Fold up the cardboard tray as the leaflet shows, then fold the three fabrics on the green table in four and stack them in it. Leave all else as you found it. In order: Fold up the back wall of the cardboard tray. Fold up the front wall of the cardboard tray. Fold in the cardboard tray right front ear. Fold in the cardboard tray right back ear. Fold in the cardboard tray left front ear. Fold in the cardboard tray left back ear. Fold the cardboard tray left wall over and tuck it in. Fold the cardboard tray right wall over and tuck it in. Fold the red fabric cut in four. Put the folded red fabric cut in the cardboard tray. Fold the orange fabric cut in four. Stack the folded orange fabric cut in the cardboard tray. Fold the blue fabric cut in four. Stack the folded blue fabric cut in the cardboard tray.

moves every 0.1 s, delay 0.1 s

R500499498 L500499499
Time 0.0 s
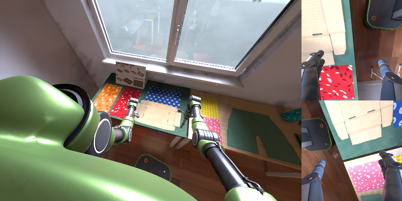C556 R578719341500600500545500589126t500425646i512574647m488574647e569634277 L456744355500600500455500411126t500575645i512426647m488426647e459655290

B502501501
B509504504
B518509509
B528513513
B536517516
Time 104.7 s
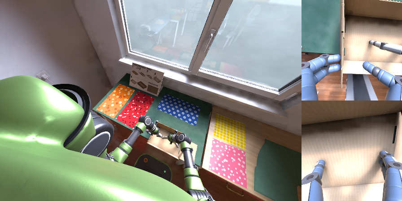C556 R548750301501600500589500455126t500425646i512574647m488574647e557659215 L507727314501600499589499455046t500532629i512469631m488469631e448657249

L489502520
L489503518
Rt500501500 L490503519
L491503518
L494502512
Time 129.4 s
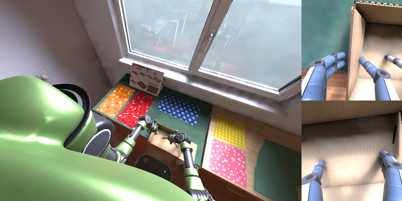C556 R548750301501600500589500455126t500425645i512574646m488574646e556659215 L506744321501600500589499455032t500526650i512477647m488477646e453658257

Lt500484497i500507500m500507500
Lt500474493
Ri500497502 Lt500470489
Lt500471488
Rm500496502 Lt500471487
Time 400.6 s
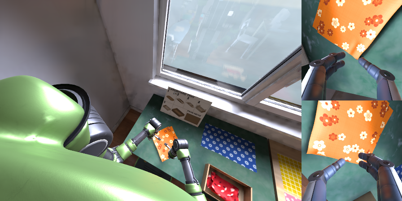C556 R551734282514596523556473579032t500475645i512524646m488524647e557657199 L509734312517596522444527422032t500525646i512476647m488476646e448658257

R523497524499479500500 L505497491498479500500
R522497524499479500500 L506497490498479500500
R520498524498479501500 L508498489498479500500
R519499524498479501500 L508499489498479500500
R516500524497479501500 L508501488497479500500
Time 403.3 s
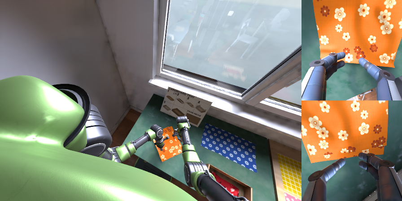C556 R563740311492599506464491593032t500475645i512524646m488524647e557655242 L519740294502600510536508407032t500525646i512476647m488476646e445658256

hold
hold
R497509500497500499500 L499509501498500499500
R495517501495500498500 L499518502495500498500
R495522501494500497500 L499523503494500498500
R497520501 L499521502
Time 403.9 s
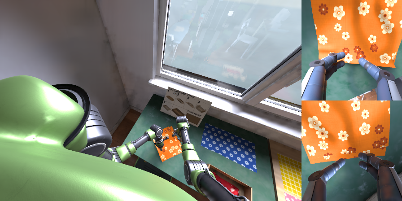C556 R562743311493600503464495593032t500475645i512524646m488524647e557653248 L519743295503600507536505407032t500525646i512476647m488476646e448658258

R499516500498500499500 L500517500498500499500
R500513499499500500500 L500513499
R500510498 L500509499
R500507498 L499507499
R500504499 L499505499
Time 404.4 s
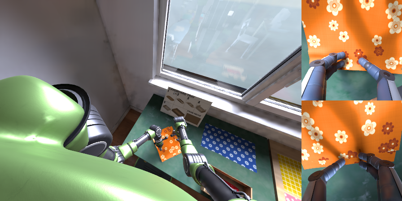C556 R562750311494600500464498593032t500475645i512524646m488524647e557651253 L519750295505600504536502407032t500525646i512476647m488476646e450658259

hold
Rt500499501
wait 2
Rt500504501i500496500m500495500 Lt500496500i500505500m500505500
hold
Ri500496500m500495500 Li500505500
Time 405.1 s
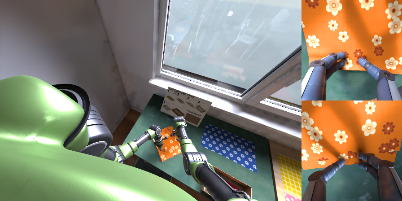C556 R562750312495600499464499593030t500476645i512523646m488522647e557651254 L520750295505600503536501407029t500524645i512478647m488477646e450658260

Rt500499500i500495500m500495500 Lt500501500i500505500m500504500
Rm500495500 Li500505500m500504500
Ri500496500m500495500 Li500505500
Ri500495500m500495500 Li500505500m500504501
Rm500495500 Lt500502501i500505500
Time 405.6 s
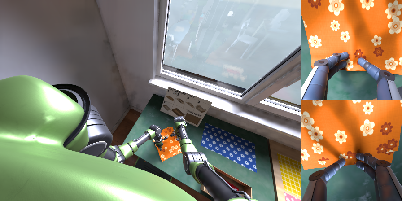C556 R562750312495600499464499593024t500476645i512517646m488516646e557651254 L520750295505600503536502407023t500524645i512485647m488482646e450658260

Rt500499500i500495500m500496500 Li500505500m500504501
Ri500495500m500496500 Li500505500m500504500
Ri500495500m500496500 Li500505500m500505500
Ri500495500m500496500 Li500505500m500505500
Rt500499501i500495500m500496501 Li500506500
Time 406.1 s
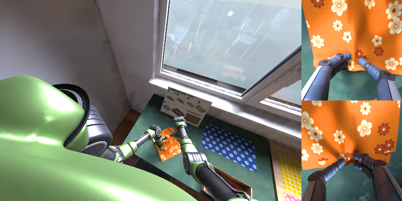C556 R562750312495600499464499593018t500475645i512511647m488510646e557651254 L520750295505600504536502407018t500524645i512492647m488486646e450658260

Ri500495500m500496501 Li500506500m500504501
Rt500499501i500495500m500496500 Li500506500m500504501
Ri500495500m500495500 Lm500504500
Ri500495500m500495500 Lm500505500
Ri500495499m500495500 Lm500505500
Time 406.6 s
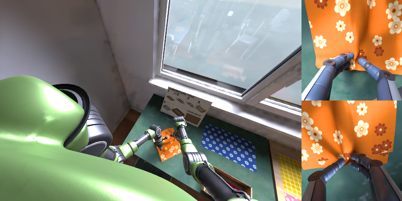C556 R562750312495600499464499593013t500475645i512505647m488504646e557651254 L520750296505600504536502407013t500524645i512498647m488492646e451658260

Rt500506499i500495498m500496498
Rt500518494i500487493m500489494 Lm500504500
Rt500528488i500481489m500482489 Lm500504500
Rt500527487i500481488m500482489 Lm500504501
Rt500521490i500482490m500486492 Lt500495499i500505498m500503499
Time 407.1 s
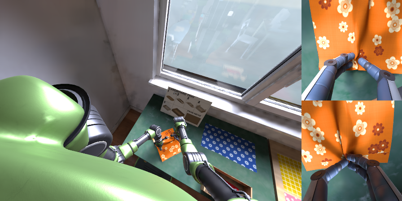C556 R562751312494600499464499593000t500486642i512497643m488493642e557651254 L519750295505600503536502407009t500524645i512499647m488497646e450658259

Lt500483494i500514493m500510494
Lt500472488i500521487m500517489
Rt500520490 Lt500473487i500519487m500518489
Ri500482490m500488493 Lt500477489i500517489
hold
hold
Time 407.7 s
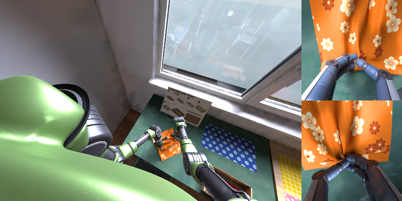C556 R562751311494600500464498593000t500487642i512496644m488491642e557651253 L519750295505600504536502407000t500517643i512505644m488503643e450658259

R500496499m500488492 L499497498
R500491499501500500500 L499492498
R500486499 L500487499501500501500
R500485499502500500500 L500486499
R499489499 L500489499
R499494499 L500494499501500500500
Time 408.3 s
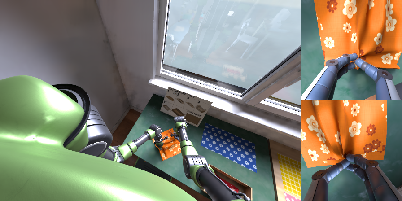C556 R562746311494600501464497593000t500487642i512496644m488491642e557653249 L519746295504600504536503407000t500516642i512505644m488503643e449658258

hold
hold
hold
hold
hold
R500500498
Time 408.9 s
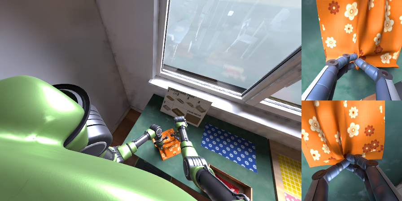C556 R561746311494600501464497593000t500487642i512496644m488491642e557653249 L519745295504600505536503407000t500516642i512505644m488503643e448658258

hold
hold
Lt500478489
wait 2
R500490499503500501500 L500491499503500501500
R500481498506500503500 L500482499507500503500
R500474497509500504500 L500474498509500504500
R500473496510500504500 L500473498510501504500
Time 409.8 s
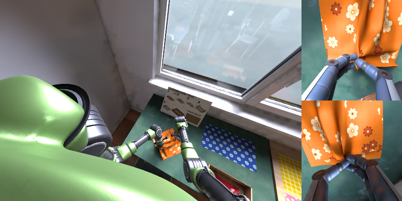C556 R562742311492600505464493593000t500487642i512496644m488491642e557655242 L519742295502600509536508407000t500516642i512505644m488503643e446658256

R500474497510501504500 L500474498510501504500
R500475497510502504500 L500475499510502504500
R500476497510503504500 L500476500510502504500
R501477497511503503500 L500477501510503503500
R501478496511503503500 L500478502510504503500
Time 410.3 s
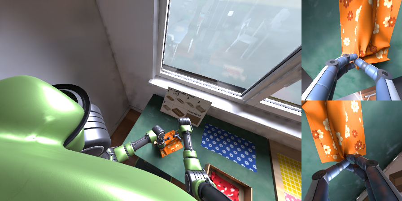C556 R562731310487597520467477592000t500487642i512496644m488491642e557658230 L519731295497597524533523408000t500516642i512505644m488503643e441657256

R502478496510504503500 L500478503510505503500
R503479496510506503500 L500479506510506503500
R504479498509508503500 L500479509510507503500
R505480499509509503500 L501480512510509503500
R505480499509510502500 L502480514509510503500
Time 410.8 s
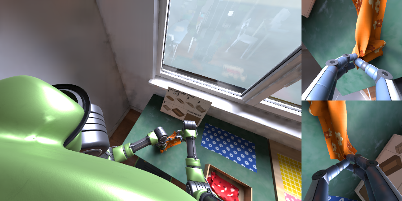C556 R563722310486592536477462590000t500487642i512496644m488491642e557659220 L520722299496592539523539411000t500516642i512505644m488503643e440657258

R506482500509511502500t500521490 L503482516508511502500
R506484500508511501500i500482489 L503484517507511501500
R507487502506511501500 L504487519506511501500
R507490503504511500500 L506490522505511501500
R508493505503512500500t500521489 L507493524504511501500
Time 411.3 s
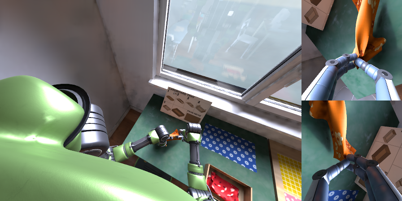C556 R565716311490588546491453588000t500487642i512496644m488491642e556659215 L521716306501588547509547412000t500516642i512505644m488503643e442657258

R509496507502512500500 L508496526502512500500
R509497507502512500500 L508497526502512500500
R509497508501512500500 L509497526501512500500
R508497507501512500500 L509498525502512500500
R508497507501512500500 L510497526501512500500
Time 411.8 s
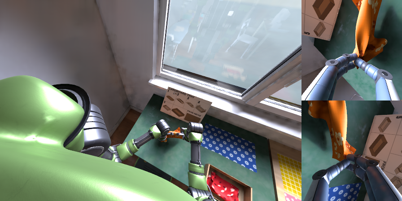C556 R570714314499587550507450586000t500487642i512496644m488491642e556659217 L525714318510587549492550414000t500516642i512505644m488503643e448658260

R507498507501512500500 L510497526501512500500
R507498508501512500500 L510497526501512500500
R507497508501512500500 L511497526502512500500
R507497508501512500500 L511497526502512500500
R506497507501512499500 L511497526501512500500
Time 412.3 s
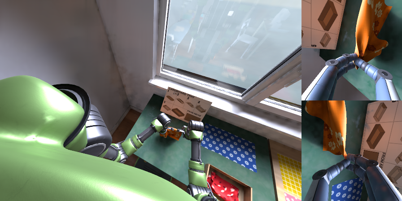C556 R573713318508586550522449583000t500487642i512496644m488491642e557659219 L530713329519586548477551417000t500516642i512505644m488503643e456659264

R505498507501512499500 L511497526501512500500
R505497508502512499500 L512497526501512500500
R505497508502512500500 L512498525501512500500
R505497509502512500500 L513497525501512499500
R504497508501512500500 L512497524501511499500
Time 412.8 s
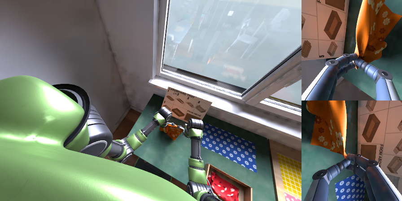C556 R576712321518585550536447577000t500487642i512496645m488491642e557659222 L535712341527585545464552423000t500516642i512505644m488503643e463659271

R503498505 L508498517501508499500
L504498509501504500500
hold
hold
hold
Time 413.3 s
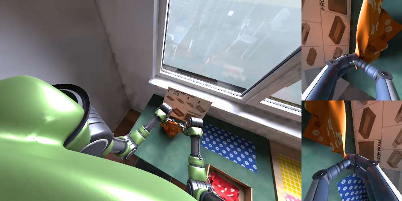C556 R577712323521585549541447574000t500488642i512496645m488491642e557659223 L538712345531585544458553426000t500516642i512506644m488503643e466658273

hold
hold
hold
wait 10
R499504500499500502500
R499510500499499505500
